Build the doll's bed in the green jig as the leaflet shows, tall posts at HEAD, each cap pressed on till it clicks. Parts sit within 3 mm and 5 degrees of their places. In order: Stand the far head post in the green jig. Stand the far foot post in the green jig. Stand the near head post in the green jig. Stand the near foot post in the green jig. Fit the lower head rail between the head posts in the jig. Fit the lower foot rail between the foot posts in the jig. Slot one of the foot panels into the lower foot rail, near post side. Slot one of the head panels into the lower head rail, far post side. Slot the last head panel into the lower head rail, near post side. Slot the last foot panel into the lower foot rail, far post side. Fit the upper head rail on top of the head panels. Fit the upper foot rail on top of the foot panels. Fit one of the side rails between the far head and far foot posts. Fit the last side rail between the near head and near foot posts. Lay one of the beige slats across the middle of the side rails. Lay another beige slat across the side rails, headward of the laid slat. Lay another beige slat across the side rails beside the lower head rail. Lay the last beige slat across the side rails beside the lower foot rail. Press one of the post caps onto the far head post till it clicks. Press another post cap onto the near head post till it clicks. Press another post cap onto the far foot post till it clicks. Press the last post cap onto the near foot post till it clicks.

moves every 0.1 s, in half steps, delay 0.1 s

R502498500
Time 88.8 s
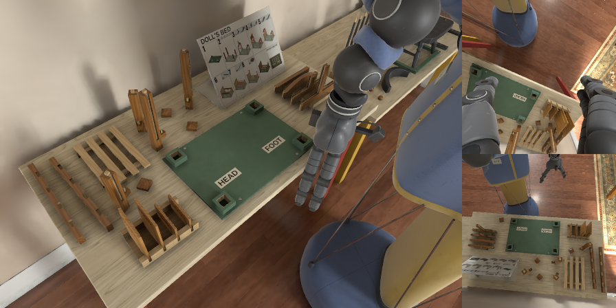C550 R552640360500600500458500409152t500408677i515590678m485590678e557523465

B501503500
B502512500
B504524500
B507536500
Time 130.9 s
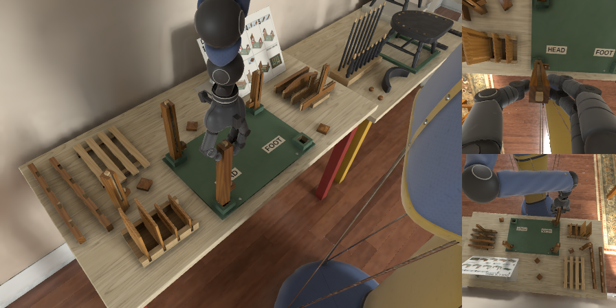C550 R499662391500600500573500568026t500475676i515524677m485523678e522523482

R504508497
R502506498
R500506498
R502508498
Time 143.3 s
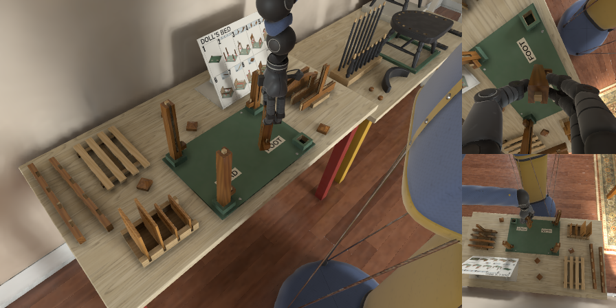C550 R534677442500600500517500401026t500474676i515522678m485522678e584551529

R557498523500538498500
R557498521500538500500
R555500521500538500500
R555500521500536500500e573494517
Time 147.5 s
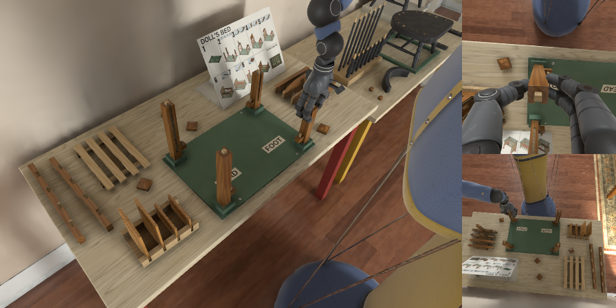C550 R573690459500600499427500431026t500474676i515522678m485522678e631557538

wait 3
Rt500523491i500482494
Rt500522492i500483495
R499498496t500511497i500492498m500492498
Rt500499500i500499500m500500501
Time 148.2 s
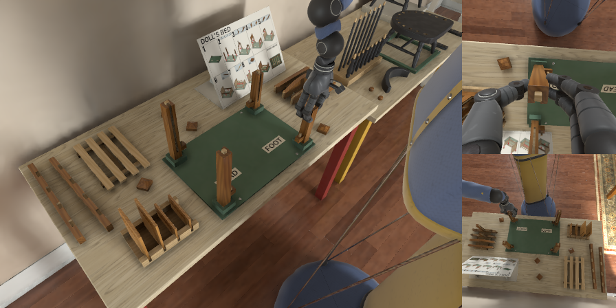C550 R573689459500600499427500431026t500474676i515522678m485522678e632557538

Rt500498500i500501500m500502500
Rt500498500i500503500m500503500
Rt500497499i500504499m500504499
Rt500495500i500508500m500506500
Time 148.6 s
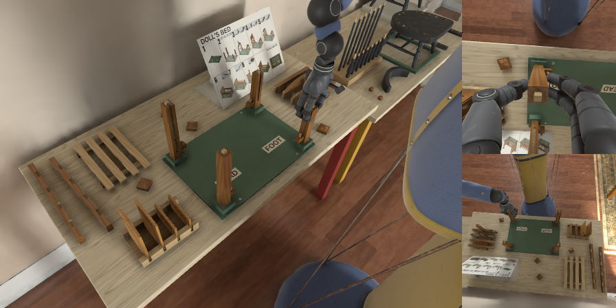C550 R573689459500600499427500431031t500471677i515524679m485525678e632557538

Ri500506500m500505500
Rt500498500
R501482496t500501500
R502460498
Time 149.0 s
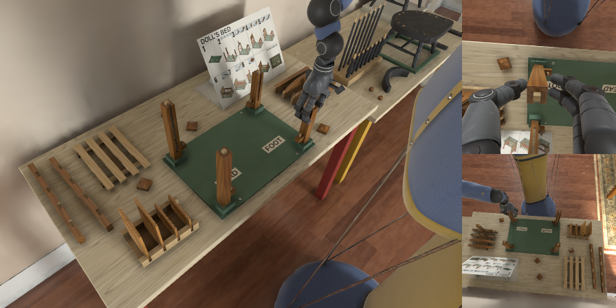C550 R573689459501600499427500431041t500467676i515531678m485530678e631557538

R500446498
R499442496
R500448498500506498500
R499464504495514495500i500498500m500499500
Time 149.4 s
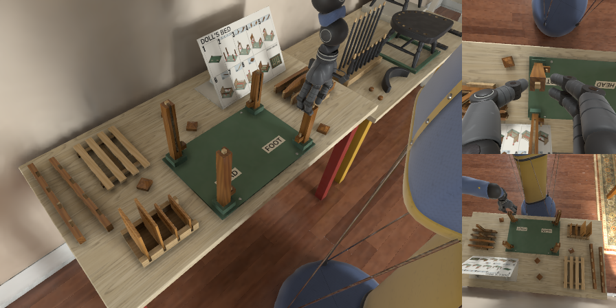C550 R573680459500600499427500431040t500468676i515531678m485531678e634553539

R490474519491522493500t500504501i500495500m500496500
R484478534489530491500
R478480549487532492500t500501500i500498500m500499500e544472500
R474484562487534492500t500507498i500494499m500494499
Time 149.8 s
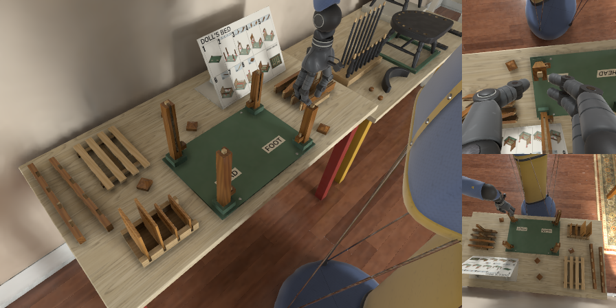C550 R571673465505600492416500446033t500471677i515527678m485527678e639549539

R471488568487534494500t500501500i500499500m500499500
R473490574487534494500
R482494575485532496500i500502500
R493496571485532496500
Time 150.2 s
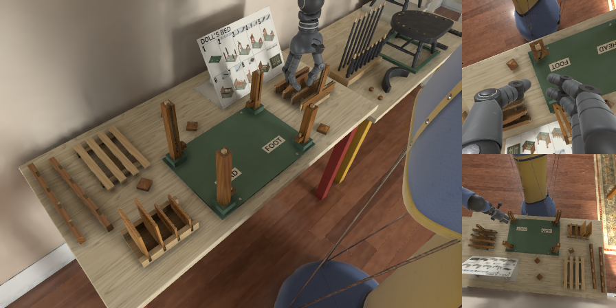C550 R564671481507598480405500469030t500473677i515525678m485526678e647545539

R505498566486534498500
R516500560486534500500
R528502557486534500500
R533504554486534500500
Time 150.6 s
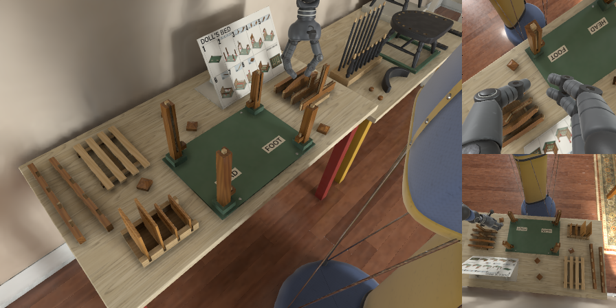C550 R566671495502595467400500494031t500472677i515526678m485526678e660544537

R539504553484532502500
R545506549484532502500
R552506546486534504500
R556508545486534504500
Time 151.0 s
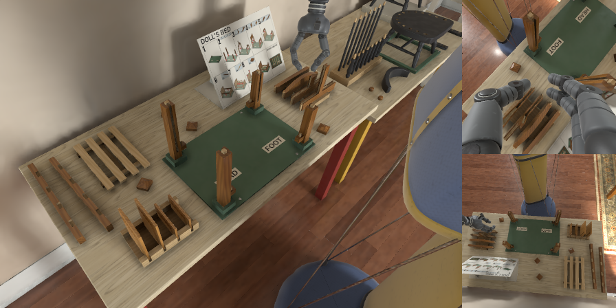C550 R574673507492590457402501519031t500472677i515526678m485526678e675543534

R560508544485534506500
R560508543485534506500
R562508542487534508500
R562508542487534508500
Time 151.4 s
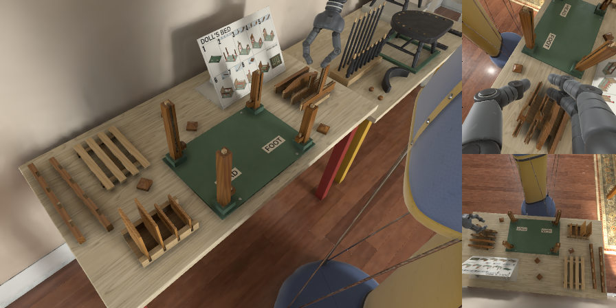C550 R586675517477584451410501543031t500472677i515526678m485526678e691540528

R558510539487532508500
R551512536489532510500e549498471
R542512527491530509500
R530510516493524509500
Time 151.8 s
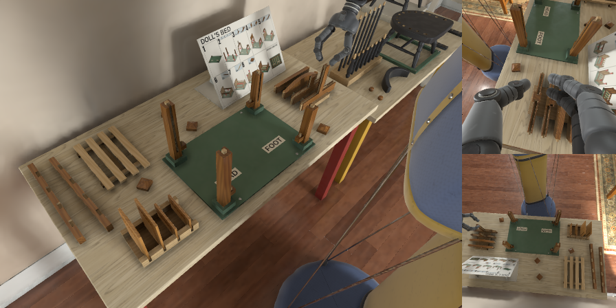C550 R597678526460578451423501564031t500472677i515526678m485526678e704537522

R519510508495518507500
R508506503497514504500
R504504499498508502500
R502502498498504502500
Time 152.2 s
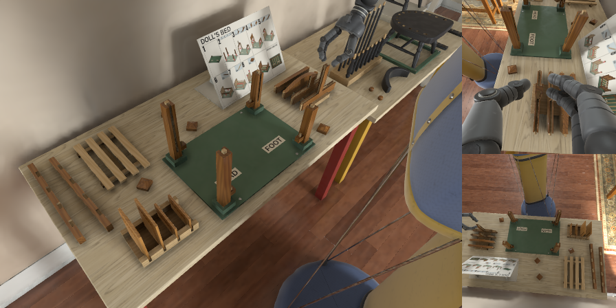C550 R601680528451574453432501573031t500472677i515526678m485526678e710537518

R502500498500502502500
hold
R501496496
hold
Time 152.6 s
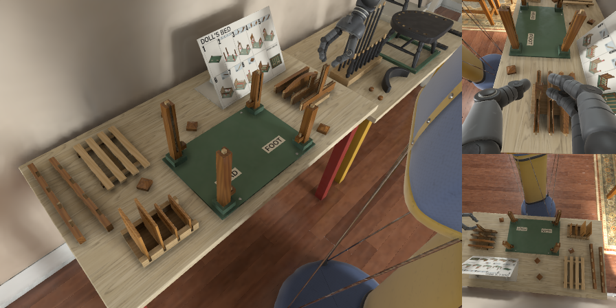C550 R601681529450573454433501574031t500472677i515526678m485526678e710537518

hold
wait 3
R499496496
hold
hold
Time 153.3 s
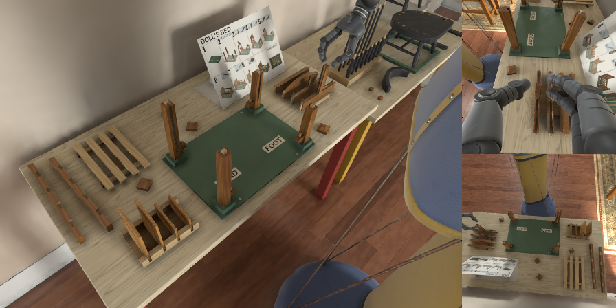C550 R601680528450573454432500574031t500472677i515526678m485526678e710537518

R500500498
R500520498
R499540496
R500542498
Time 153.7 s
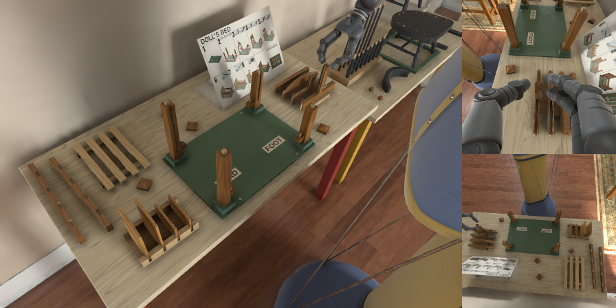C550 R600684528450573454432501574031t500472677i515526678m485526678e709537519

R500534498
R502518498
hold
hold
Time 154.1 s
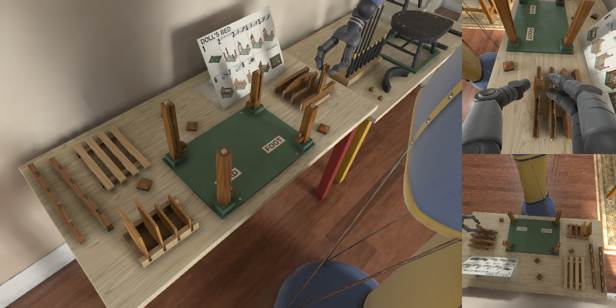C550 R600691528450573454432501574031t500472677i515526678m485526678e703539522

Rt500505500i500496500m500496500
Rt500506500i500495500m500495500
Rt500506500i500495500m500495500
Rt500506500i500495500m500495500
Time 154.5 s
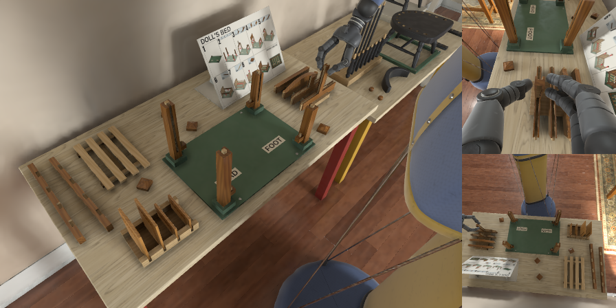C550 R600690528450573454433500574023t500477677i515522678m485522678e703539522

Rt500506500i500495500m500495500
Rt500506500i500495500m500495500
Rt500502499i500499500m500499500
Rt500510495i500493497m500493497
Rt500518491i500487494m500487494
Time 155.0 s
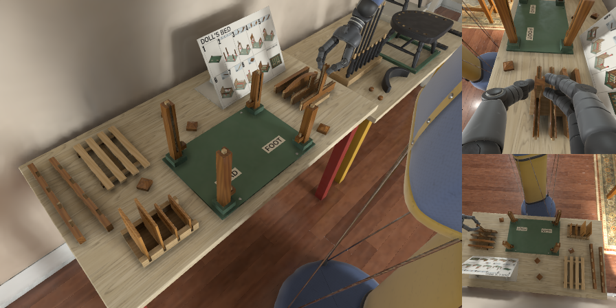C550 R600690528450573454432500574015t500481678i515519679m485519679e703539522

Rt500523489i500482493m500482493
R499492496i500483493
R499480496m500483493
R502464498
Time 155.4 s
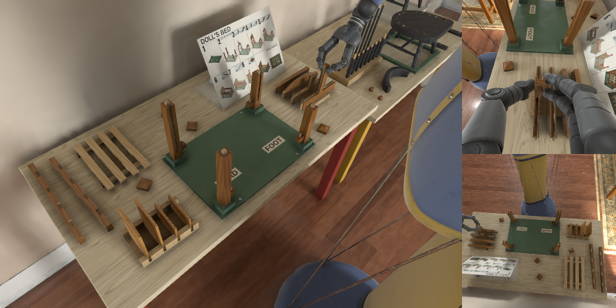C550 R600690528450573454433500574012t500483676i515518678m485518678e704539522

R502452498
R501444496500496500500
R497424494498490500500e521494489
R493402495498484500500e522498487
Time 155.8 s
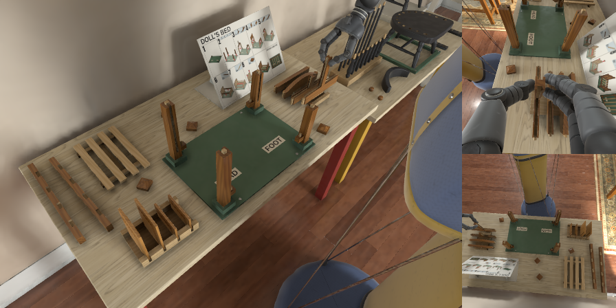C550 R600681528450574454432500573012t500483676i515518678m485518678e709536519

R489392491500480500500
R484390484500478500500
R477392477498478500500
R468394470498476500500
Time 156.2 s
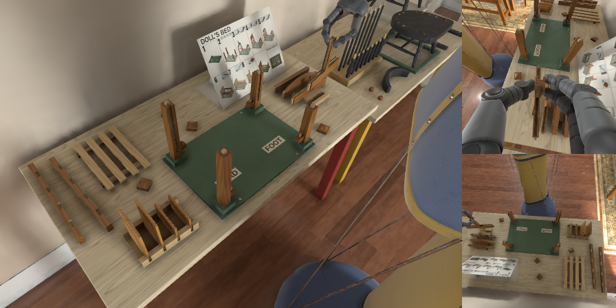C550 R598657526458574447422500562012t500483676i515518678m485518678e714535515

R457402463498476498500
R448412454498476498500
R438424444498476500500
R431438436498476500500
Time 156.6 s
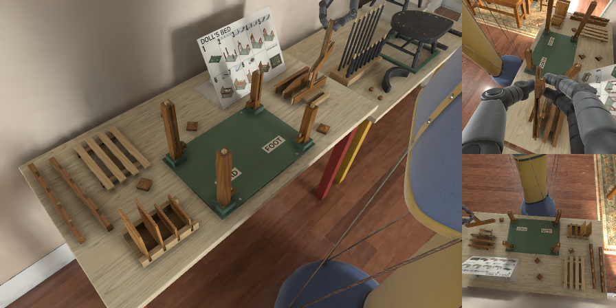C550 R588637518467574441412500548012t500483676i515518678m485518678e711534518

R424452429498478500500
R422466428498480500500
R422478426498480500500
R419484424500480500500
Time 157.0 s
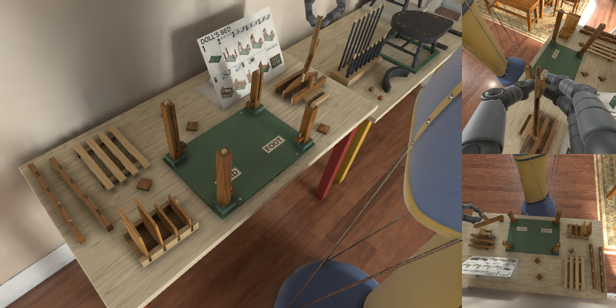C550 R572628503477573436406500534012t500483676i515518678m485518678e698536525

R419486424500482500500
R420484426500482500500e406510537
R420486426498480500500e394508536
R418484426498478502500e387506533
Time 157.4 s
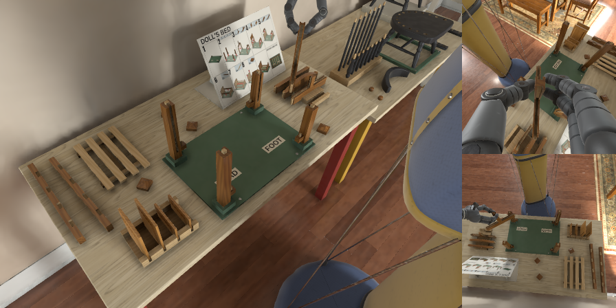C550 R555626487487574433402501520012t500483676i515518678m485518678e677539533

R417488424500478502500e383508528
R418486426500476502500e376506520
R420488426500476500500
R420488426500476500500
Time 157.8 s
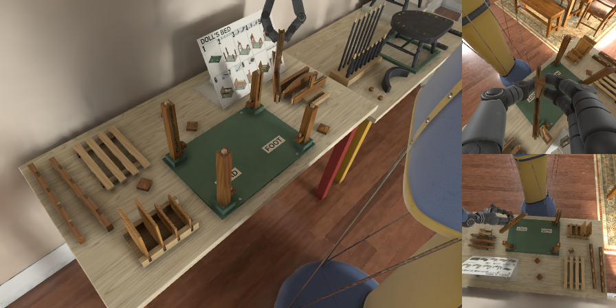C550 R537624471499573432400500502012t500483676i515518678m485518678e650540539

R417486424500474502500
R417486424500474502500e356498495
R417488424500474500500e351476485
R417488424500472500500e347462472
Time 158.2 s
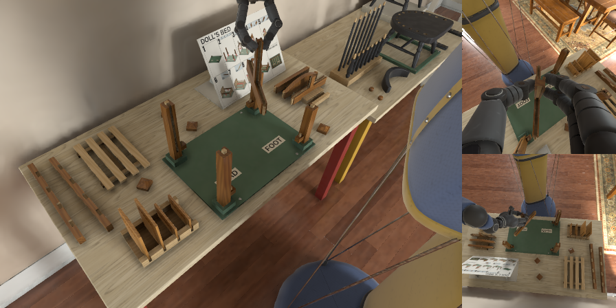C550 R519622455512573433402500482012t500483676i515518678m485518678e619541539

R418486426500472502500e346468464
R418486426500470502500e349476455
R420490428500472502500
R422490428502472500500
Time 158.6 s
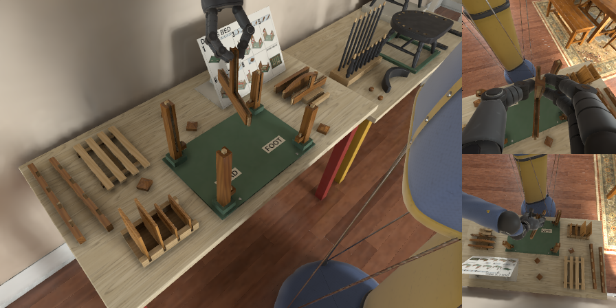C550 R504620441525573436407500463012t500483676i515518678m485518678e585534531

R424486429502472500500
R426490429500474502500e366468419
R433492438500478502500e386448416
R445494447500480502500e400432414
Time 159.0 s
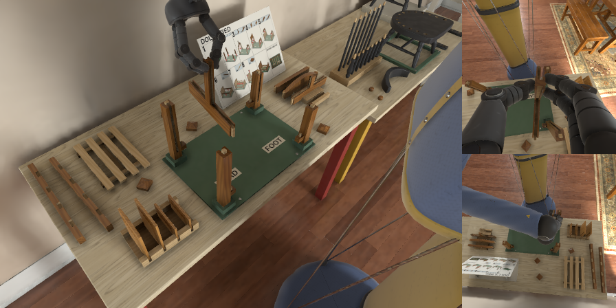C550 R485619424539573444418500443012t500483676i515518678m485518678e555529515

R458498457502484502500e419438422
R468496468502488502500e437448434
R479504479500492502500e457464451
R486504486500496502500e469476462
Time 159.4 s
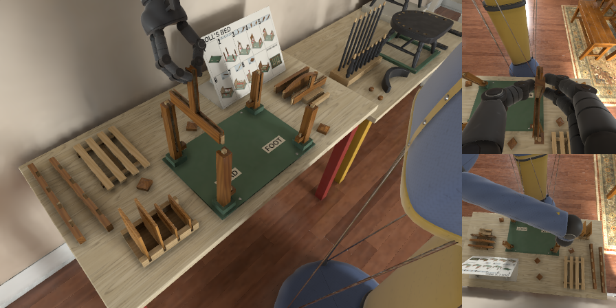C550 R476619416546573449426500433012t500483676i515518678m485518678e538515498

R493504491e478486473
R497502494500500502500e488488483
hold
hold
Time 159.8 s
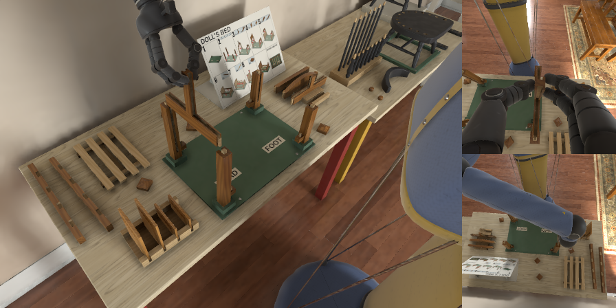C550 R474620415546573450427500432012t500483676i515518678m485518678e534511494

hold
R501498496500500500500
hold
hold
hold
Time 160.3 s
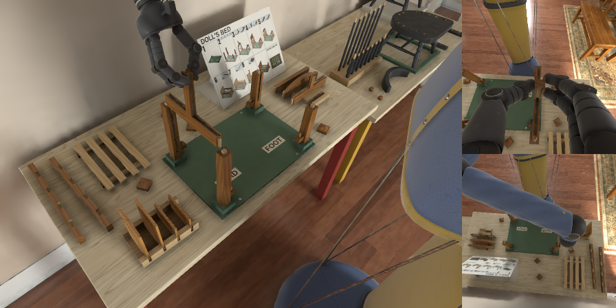C550 R474621415546573450427500432012t500483676i515518678m485518678e534511494

hold
hold
R503496496
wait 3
R504500497
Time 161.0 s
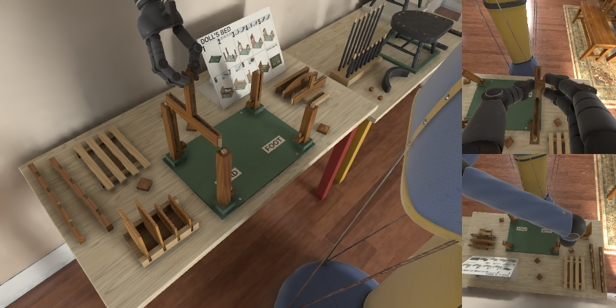C550 R475620415546573450427500432012t500483676i515518678m485518678e534511494

R504506497
R504508497
R504506497
R502506498
